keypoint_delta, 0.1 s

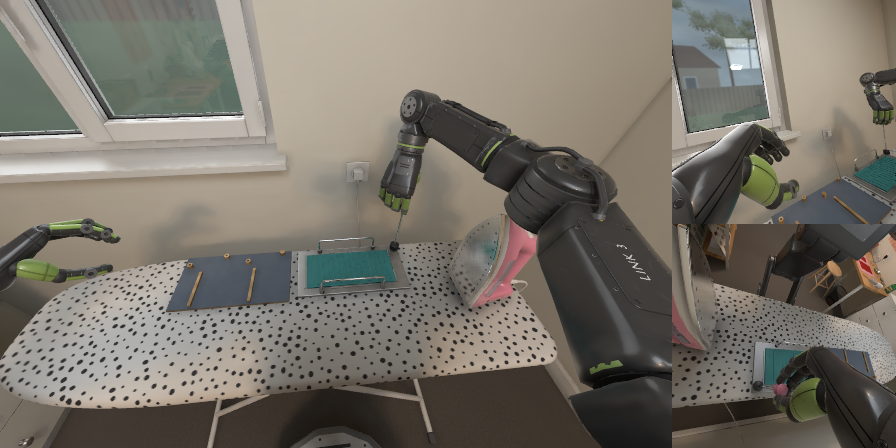R 174 389 489, 15 95 26, -42 30 -86, 7, tips 14 36 124, 22 63 125, 4 52 125, -13 53 122, -28 56 109. L -408 337 282, 64 63 43, -6 60 -80, 36, tips 15 -22 124, 21 -73 126, 4 -72 125, -13 -73 121, -28 -75 109. Base. Head -6 43. Camera 1432, 0 68 73, 100 0 0

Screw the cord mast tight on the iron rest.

R488501511532502463523498488t503513496i499494499m500498499r500499500l500500500 L500500500500503496500497504t500500500i500501499m500500500l500500500 B500500500 E499500
